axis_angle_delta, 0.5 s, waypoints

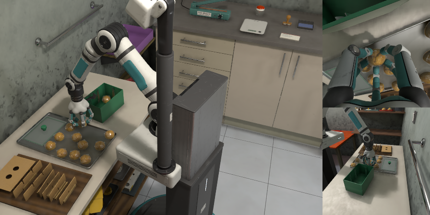R 574 32 55, 0 0 -100, -39 92 0, 41, tips 0 -28 147, 28 -9 146, 17 23 147, -17 24 147, -27 -9 146. Base. Camera -548 920 1223, 45 -65 -62, -82 -57 0

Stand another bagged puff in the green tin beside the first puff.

position: 0.0 -0.7 5.7; rotation: -0.46 0.62 -0.64 0.8; gripper: 2.6; thumb: 0.0 0.3 -0.1; index: -0.4 0.1 -0.1; middle: -0.2 -0.3 -0.1; ring: 0.2 -0.3 -0.1; little: 0.3 0.1 -0.1
base: 0.0 0.0 0.0
